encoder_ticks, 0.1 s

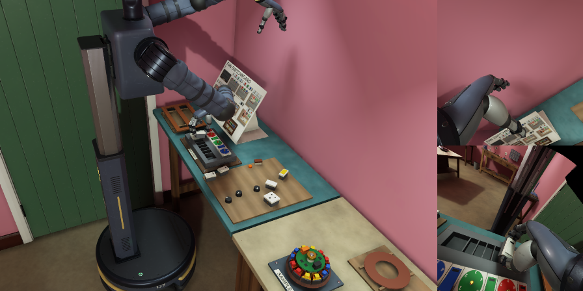R joints 48 5 -84 70 90 -103 -103, 310 -7 893, -18 -20 -96, -98 12 16, 36, tips 15 21 124, 24 72 125, 6 72 125, -10 43 56, -22 42 51. L joints 103 1 -69 68 60 -98 61, 607 -64 1371, 0 0 -100, -100 0 0, 96, tips 15 12 123, 21 -106 124, 4 -106 125, -13 -107 122, -28 -104 102. Torso joints 860. Base. Camera -242 -1384 1853, 35 74 -57, 91 -41 3
2589,2109,1098,2845,3074,876,881,36,15,21,124,24,72,125,6,72,125,-10,43,56,-22,42,51,3217,2056,1259,2825,2727,931,2740,96,15,12,123,21,-106,124,4,-106,125,-13,-107,122,-28,-104,102,860,0,0,2048

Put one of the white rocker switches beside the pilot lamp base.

2609,2058,1043,2785,3086,881,827,21,17,46,117,22,59,122,6,60,121,-10,43,56,-21,41,51,3217,2053,1259,2821,2727,931,2740,96,15,12,123,21,-106,124,4,-106,125,-13,-107,122,-28,-104,102,860,0,0,2048
